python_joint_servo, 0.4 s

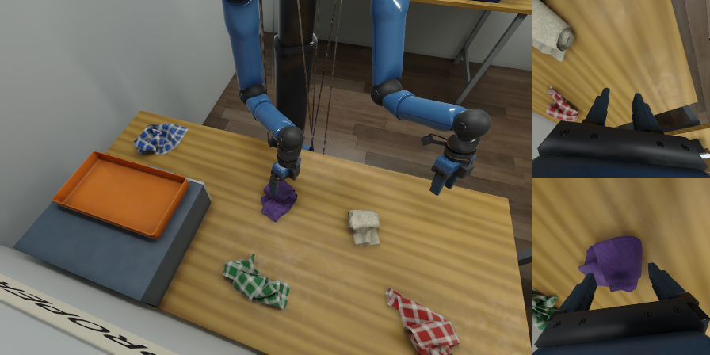R joints -15 -2 111 -7 -106 -23, 422 -153 74, 7 -10 -99, -57 81 -13, 91. L joints 10 20 100 0 -105 6, 581 308 173, 25 5 -97, -28 96 -2, 41. Torso joints 728. Base. Camera 900 -262 885, -54 5 -84, 16 99 -4
right.servo_j([-0.257, -0.037, 1.939, -0.124, -1.853, -0.398])
right.gripper.move(0.091)
left.servo_j([0.179, 0.350, 1.739, -0.005, -1.833, 0.102])
left.gripper.move(0.041)
torso.move(0.728)
base.move(0.000, 0.000, 0.000)

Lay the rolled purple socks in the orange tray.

right.servo_j([-0.257, -0.049, 1.878, -0.122, -1.781, -0.388])
